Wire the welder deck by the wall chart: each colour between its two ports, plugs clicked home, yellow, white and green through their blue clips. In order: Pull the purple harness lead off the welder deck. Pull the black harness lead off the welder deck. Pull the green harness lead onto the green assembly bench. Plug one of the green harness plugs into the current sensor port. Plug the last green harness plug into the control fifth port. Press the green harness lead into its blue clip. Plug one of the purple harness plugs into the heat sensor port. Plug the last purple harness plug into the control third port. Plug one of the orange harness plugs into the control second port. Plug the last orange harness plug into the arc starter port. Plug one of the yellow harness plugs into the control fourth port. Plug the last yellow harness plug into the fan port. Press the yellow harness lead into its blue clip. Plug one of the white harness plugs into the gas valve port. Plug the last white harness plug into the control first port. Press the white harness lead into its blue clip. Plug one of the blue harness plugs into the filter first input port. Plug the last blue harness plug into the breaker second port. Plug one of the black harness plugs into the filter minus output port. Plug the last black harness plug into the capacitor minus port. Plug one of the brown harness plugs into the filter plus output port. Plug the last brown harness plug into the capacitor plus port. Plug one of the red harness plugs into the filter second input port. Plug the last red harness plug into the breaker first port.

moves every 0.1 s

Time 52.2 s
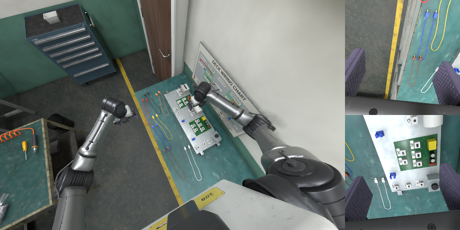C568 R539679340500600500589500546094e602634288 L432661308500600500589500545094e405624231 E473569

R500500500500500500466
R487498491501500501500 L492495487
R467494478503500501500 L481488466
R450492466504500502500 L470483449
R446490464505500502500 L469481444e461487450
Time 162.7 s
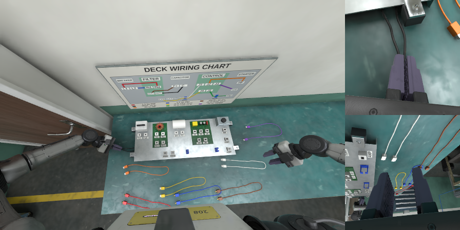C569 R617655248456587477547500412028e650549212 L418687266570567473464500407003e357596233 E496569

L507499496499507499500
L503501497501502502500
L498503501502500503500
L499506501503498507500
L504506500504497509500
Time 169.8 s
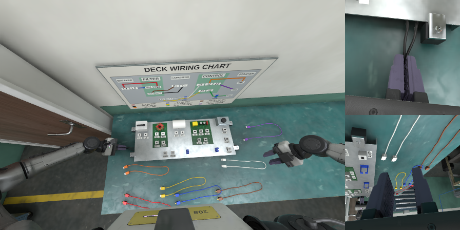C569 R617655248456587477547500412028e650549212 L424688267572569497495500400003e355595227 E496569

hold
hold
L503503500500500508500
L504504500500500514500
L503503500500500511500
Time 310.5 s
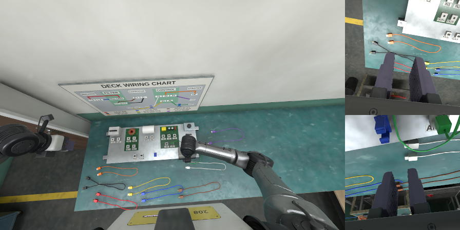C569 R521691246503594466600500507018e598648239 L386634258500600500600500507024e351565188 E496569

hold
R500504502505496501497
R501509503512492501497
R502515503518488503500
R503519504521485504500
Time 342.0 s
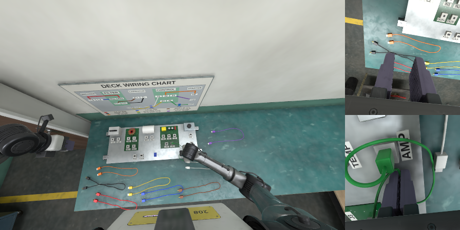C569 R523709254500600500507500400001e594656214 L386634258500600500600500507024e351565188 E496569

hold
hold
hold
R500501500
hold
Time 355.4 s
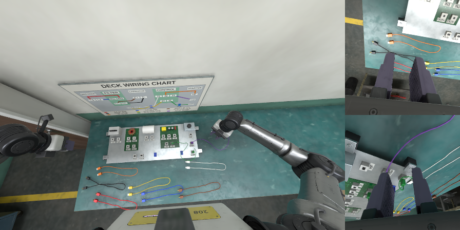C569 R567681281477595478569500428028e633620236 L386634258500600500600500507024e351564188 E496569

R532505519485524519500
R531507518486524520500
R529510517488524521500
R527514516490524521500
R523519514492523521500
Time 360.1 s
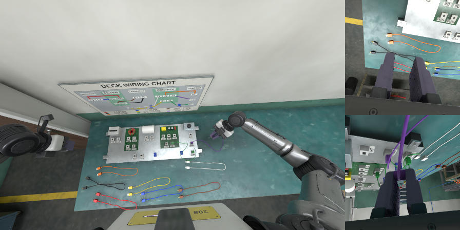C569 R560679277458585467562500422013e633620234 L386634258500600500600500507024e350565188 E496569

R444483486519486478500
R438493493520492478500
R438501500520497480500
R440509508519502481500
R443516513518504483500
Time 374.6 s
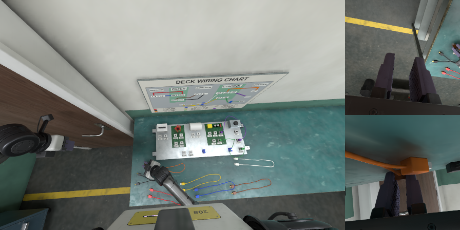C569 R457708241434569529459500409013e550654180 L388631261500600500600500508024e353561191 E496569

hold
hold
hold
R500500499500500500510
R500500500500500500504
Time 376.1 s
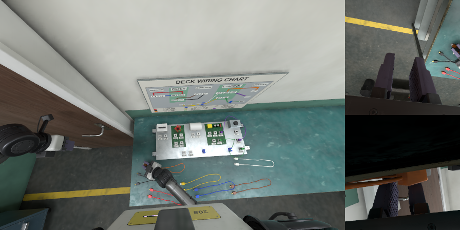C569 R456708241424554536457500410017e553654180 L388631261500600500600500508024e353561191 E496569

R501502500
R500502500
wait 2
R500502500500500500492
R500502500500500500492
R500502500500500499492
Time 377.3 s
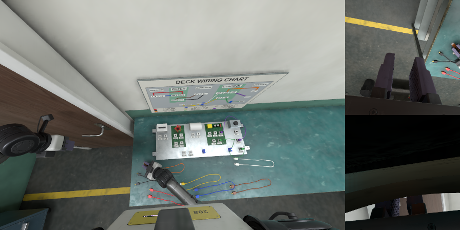C569 R456708241423552537457500410013e555655181 L388631261500600500600500508024e353561191 E496569

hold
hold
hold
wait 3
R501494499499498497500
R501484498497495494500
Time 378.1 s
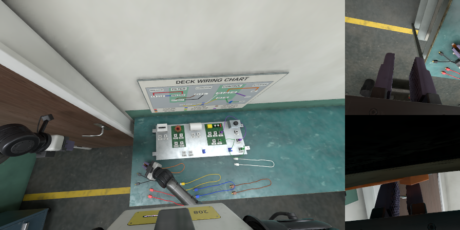C569 R457707241424555535459500409013e555654181 L388631261500600500600500508024e353561191 E496569

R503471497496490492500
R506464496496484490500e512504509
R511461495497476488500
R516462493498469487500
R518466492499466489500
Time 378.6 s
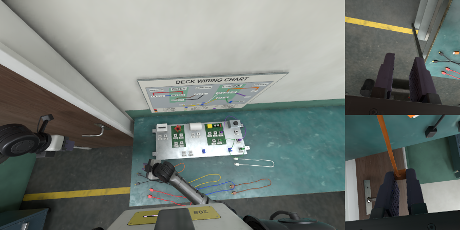C569 R461690239428569508490501401014e561657188 L388631261500600500600500508024e353561191 E496569

R520470492500465490500e519509554
R523474492501465491500e517506555
R527477494502465491500e515502553
R532480496502465492500e515499550
R536483497503465493500e517496548
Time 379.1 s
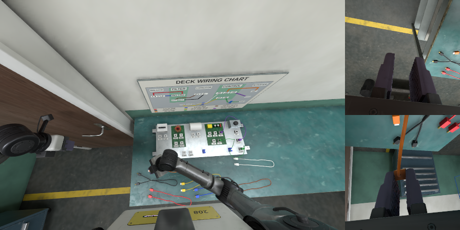C569 R476676235450581469554501416013e569659214 L388631261500600500600500508024e353561191 E496569

R541485499504464494500
R545487500505464494500
R548489501505465495500e528486546
R551491502505465496500e537477557
R555492504506465497500e544467565
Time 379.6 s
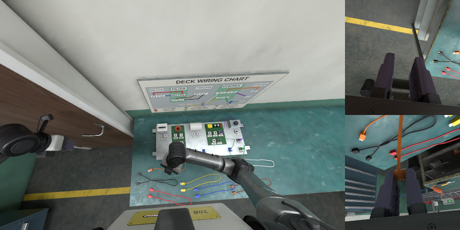C569 R497670235479587456591501458013e583653238 L388631261500600500600500508024e353561191 E496569

R558493505506465497500e545459563
R561495505506465498500e545457549
R563496505505466499500e544461529
R564496504505468500500
R564497503506470500500
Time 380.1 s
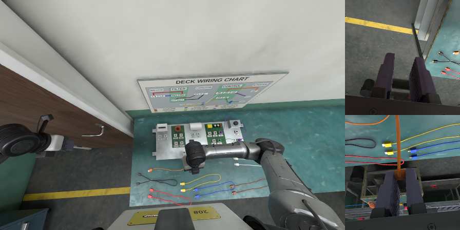C569 R531667238507593463598501522013e606633259 L388631261500600500600500508024e353561191 E496569

R563500504506473501500
R562504506505476501500
R562508507505480502500
R563511507505482502500
R567511505505485503500
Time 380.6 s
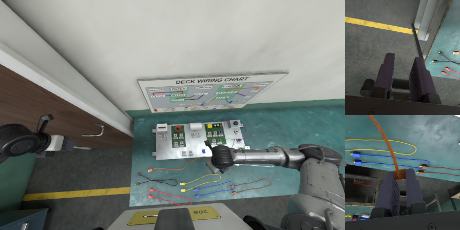C569 R564670242516596477582500558013e634613250 L388631261500600500600500508024e353561191 E496569

R569509502505488503500
R570503496505491503500
R569498490504494503500
R565491487504496504500
R560488490505499505500
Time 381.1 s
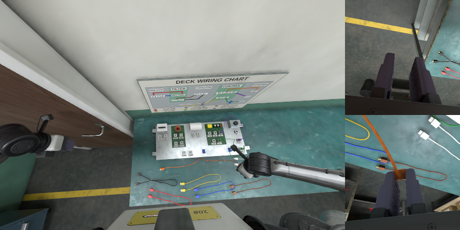C569 R596670240513598485574501567013e655580226 L388631261500600500600500508024e353561191 E496569

R553491502508502506500
R543496517510506507500
R518502536511510508500
R494507549511512508500
R474510553511513507500
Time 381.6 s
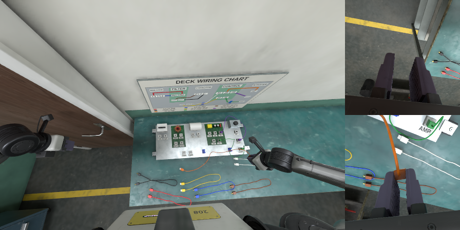C569 R611669251499600501582500558013e657565217 L388631261500600500600500508024e353561191 E496569

R467509550510512506500
R464509546510512505500
R464511546510513505500
R465514543511514505500
R466518541513514505500
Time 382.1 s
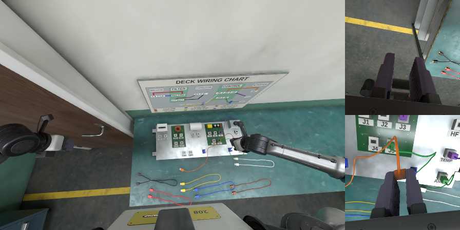C569 R591676278491597523594500535013e653583230 L388631261500600500600500508024e353561191 E496569

R469526535515515504500e484540524
R473532529517516504500
R479534523517514503500
R485532517515512502500
R491525512511509501500
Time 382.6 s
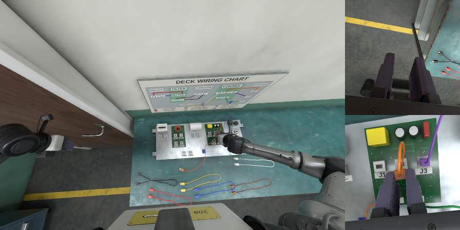C569 R580690290494588548599500513013e644605238 L388631261500600500600500508024e353561191 E496569

R495517508506505501500
R499509504503502500500
hold
R500500500
hold
hold
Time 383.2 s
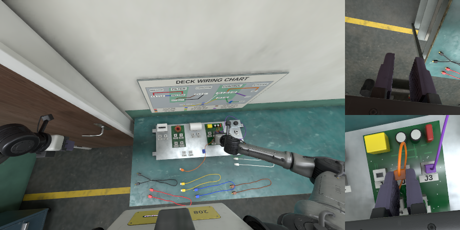C569 R578695292496585553600500508013e641610238 L388631261500600500600500508024e353561191 E496569

hold
R505500500
R509501501
R507505501
R502509500
R499510500
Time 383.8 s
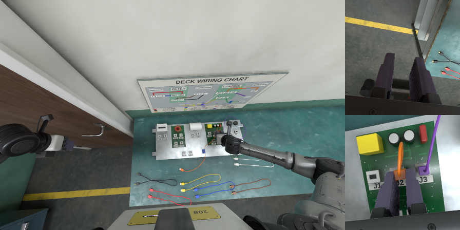C569 R581697293496585553600500508013e641610237 L388631261500600500600500508024e353561191 E496569

R499508500
R496504502
R493501504
R493501504
R495501502
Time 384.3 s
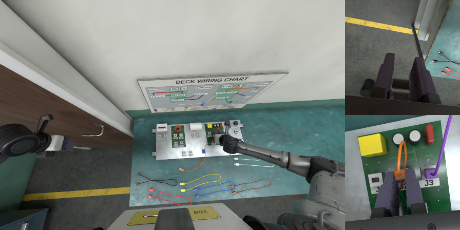C569 R579699294496585553600500508013e639612238 L388631261500600500600500508024e353561191 E496569

R492501501499500500500
R487501501
R489500501
hold
R501499496
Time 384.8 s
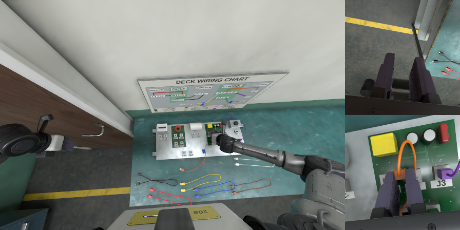C569 R574699294496585552600500508013e638615240 L388631261500600500600500508024e353561191 E496569

R501500493
R500500494
R501500498
R505499500
R509500501
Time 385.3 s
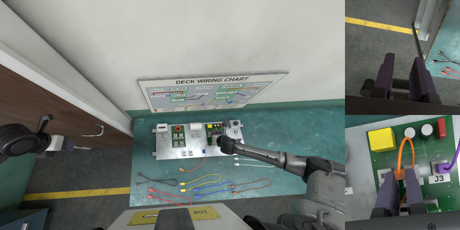C569 R575699292496585553600500508013e638614238 L388631261500600500600500508024e353561191 E496569

R510500500
R507500500
R503500500
R501501500
R500503500
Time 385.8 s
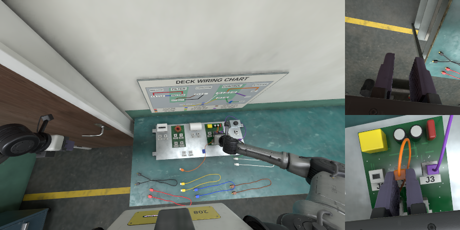C569 R578699292496585553600500508013e640613238 L388631261500600500600500508024e353561191 E496569

R500504500e499500503
R500506500
R500506500
hold
hold
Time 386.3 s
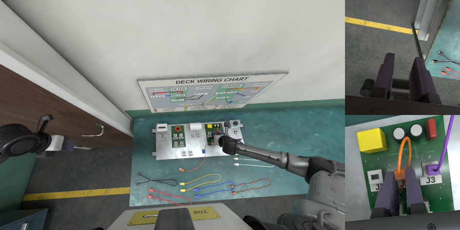C569 R578700292496585553600500508013e639613238 L388631261500600500600500508024e353561191 E496569

hold
R500508500
R500512500
R500512500
hold
R501504500
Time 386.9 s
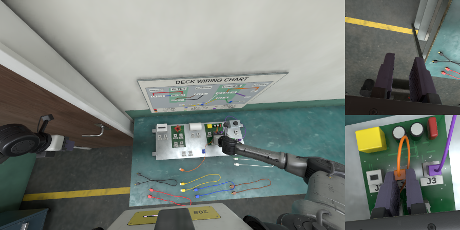C569 R578701292496584554600500508013e639614238 L388631261500600500600500508024e353561191 E496569

R501500500
R501499500
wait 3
R501498500
hold
hold
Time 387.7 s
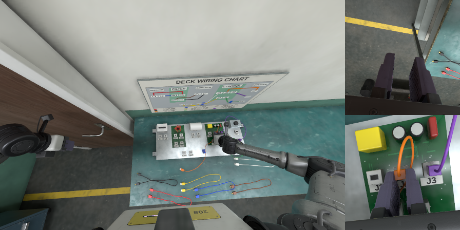C569 R578701293496585552600500508013e639613238 L388631261500600500600500508024e353561191 E496569

hold
R501498500501500500515
hold
hold
hold
R499501499
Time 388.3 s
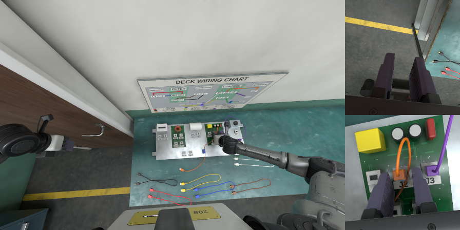C569 R579701293496585553600500508028e639613238 L388631261500600500600500508024e353561191 E496569

hold
R500497498
R500490494499501500500
R500481489498502500500
R499473485497503500500
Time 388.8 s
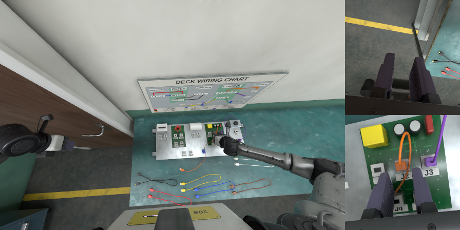C569 R578695289497586551600500506028e641611237 L388631261500600500600500508024e353561191 E496569

R496467481494507500500
R491462479490513500500
R485464478485519501500e500494510
R480472477481523503500
R475482476479525505500
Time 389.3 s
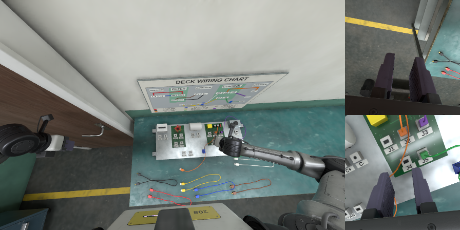C569 R572678278506595529597501477028e643606239 L388631261500600500600500508024e353561191 E496569

R473489475479527507500
R473494475480527508500
R473497476480526510500
R472499475481526513500
R473499475483527514500
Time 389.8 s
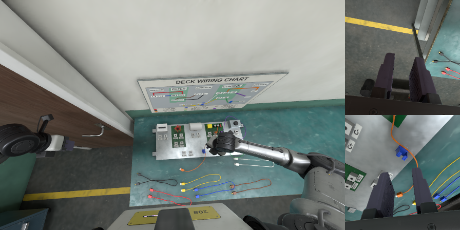C569 R558676265494600493576500434028e637614242 L388631261500600500600500508024e353561191 E496569

R474500473485527516500
R474501472486526517500e505502484
R475502471488526518500
R476502470490526519500
R476503468492526521500
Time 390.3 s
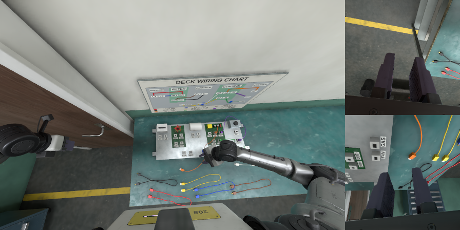C569 R545677250458589483537500407028e639616232 L388631261500600500600500508024e353561191 E496569

R475504466494526522500
R475508466496527522500
R475514467498526522500
R475522472500525521500
R477530479502523520500e480524442
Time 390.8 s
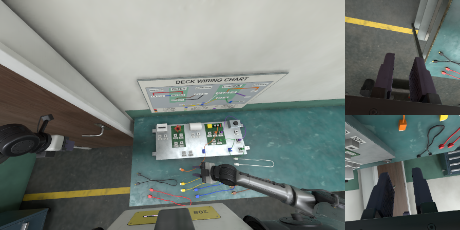C569 R532684234424565506491499400028e639620210 L388631261500600500600500508024e353561191 E496569

R481533486503520516500e476524450
R487531493503515511500
R492522499503508506500
hold
hold
